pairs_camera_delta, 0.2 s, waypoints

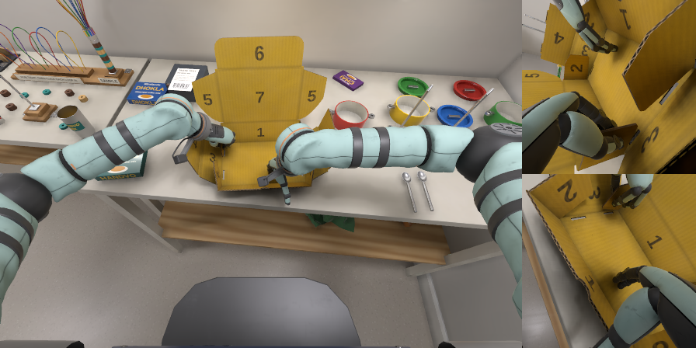R 47 32 590, 9 75 65, -29 -61 74, 81, tips 13 -19 99, 18 97 99, 4 98 101. L -109 -81 647, -15 17 97, -98 8 -16, 0, tips 13 -32 104, 18 -42 105, 3 -43 104. Base. Head 0 52. Camera 551, 0 -53 -85

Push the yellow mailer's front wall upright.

R: position x=+0 y=+5 z=+12 rotation rx=+0.0 ry=+0.2 rz=-0.2 thumb thumb_x=+0 thumb_y=-1 thumb_z=+0 index index_x=+0 index_y=+0 index_z=+0 middle middle_x=+0 middle_y=+0 middle_z=+0 | L: position x=+0 y=+2 z=+3 rotation rx=-0.1 ry=+0.2 rz=-0.2 thumb thumb_x=+7 thumb_y=-21 thumb_z=-9 index index_x=-2 index_y=+14 index_z=-7 middle middle_x=+1 middle_y=+4 middle_z=-1 | base forward=+0 left=+0 turn_left=-0.1 | head pan=-0.5 tilt=+0.1
